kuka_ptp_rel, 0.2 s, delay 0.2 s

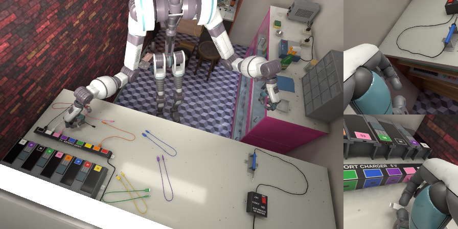R joints 11 14 44 106 -9 -80 32, 440 -739 42, 12 -4 -99, 26 -96 8, 0, tips 25 45 133, 27 72 135, 9 56 78. L joints 24 31 10 113 20 -97 18, 621 482 202, 0 1 -100, -94 -34 -1, 2, tips 24 -42 133, 27 -75 135, 9 -54 93. Torso joints 568. Base. Camera 1068 -282 1102, -48 15 -86, 22 97 5

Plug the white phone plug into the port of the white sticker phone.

R: PTP_REL {A1 2.74, A2 2.09, A3 2.51, A4 -2.75, A5 -4.91, A6 -2.76, A7 4.05}
R: GRIP(0.6)
R: SET_thumb({thumb_x 0.9, thumb_y 1.9, thumb_z -0.6})
R: SET_index({index_x 0.1, index_y -1.1, index_z 0.0})
L: GRIP(2.6)
